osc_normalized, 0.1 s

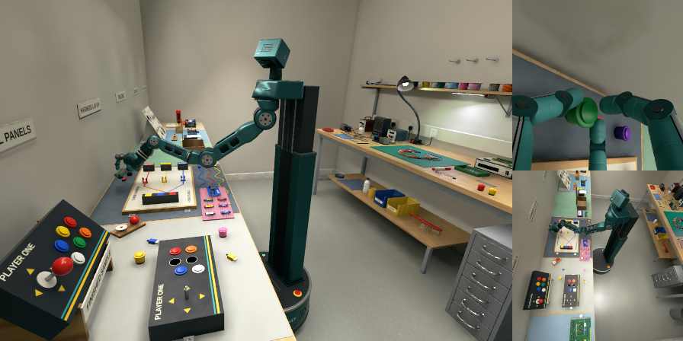R 728 -307 89, 60 -61 -52, -44 -79 42, 25, tips 0 -27 152, 10 6 147, -21 12 151. Base. Camera 743 1122 553, -46 -82 -33, -88 48 4

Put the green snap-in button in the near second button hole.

[-0.024, 0.128, 0.076, 0.000, 0.000, 0.077, 0.86, 0.000, 0.000, 0.000, 0.000, 0.000, 0.000, 0.000, 0.000, 0.000, 0.000, 0.000, 0.000]
